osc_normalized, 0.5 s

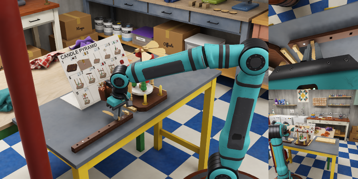R 504 253 46, 17 1 -98, 0 100 1, 12. Base. Camera -463 1129 904, 61 -63 -48, -73 -68 -3

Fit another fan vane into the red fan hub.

[0.007, -0.001, 0.284, -0.004, -0.005, -0.025, 0.99, 0.000, 0.000, 0.000]
